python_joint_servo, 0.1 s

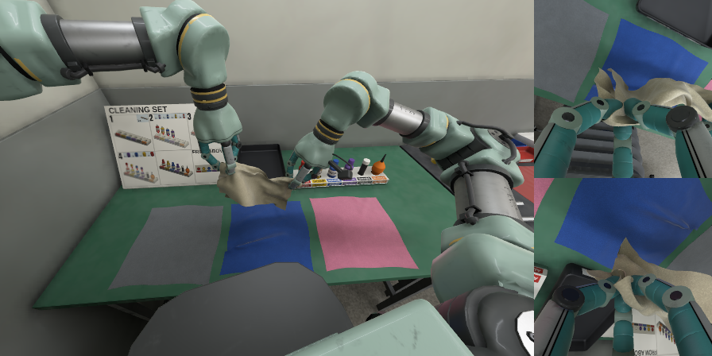R joints 88 58 -68 123 -110 105 132, 416 -200 163, 9 35 -93, 12 93 36, 1, tips 0 -8 147, 8 6 147, -6 4 148. L joints 120 9 -97 90 -93 104 -3, 444 -33 236, -1 -4 -100, 66 -75 2, 1, tips 0 9 146, 7 -5 145, -7 -5 144. Torso joints 267. Base. Head -17 43. Camera 105 -26 507, 70 -22 -68, -30 -96 0
right.servo_j([1.538, 1.007, -1.183, 2.150, -1.915, 1.833, 2.300])
right.gripper.move(0.001)
right.move_thumb(0.000, -0.008, 0.147)
right.move_index(0.008, 0.006, 0.147)
right.move_middle(-0.006, 0.004, 0.148)
left.servo_j([2.088, 0.158, -1.698, 1.575, -1.619, 1.810, -0.048])
left.gripper.move(0.001)
left.move_thumb(0.000, 0.009, 0.146)
left.move_index(0.007, -0.005, 0.145)
left.move_middle(-0.007, -0.005, 0.144)
torso.move(0.267)
base.move(0.000, 0.000, 0.000)
head.move(-0.300, 0.750)

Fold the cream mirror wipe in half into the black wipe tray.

right.servo_j([1.404, 1.072, -1.091, 2.180, -1.840, 1.652, 2.341])
right.gripper.move(0.039)
right.move_thumb(0.000, 0.021, 0.128)
right.move_index(-0.024, -0.014, 0.118)
right.move_middle(0.029, -0.017, 0.116)
left.servo_j([2.102, 0.168, -1.670, 1.563, -1.604, 1.805, -0.147])
left.gripper.move(0.000)
left.move_thumb(0.000, -0.001, 0.140)
left.move_index(-0.006, 0.003, 0.137)
left.move_middle(0.003, 0.001, 0.138)
head.move(-0.302, 0.750)
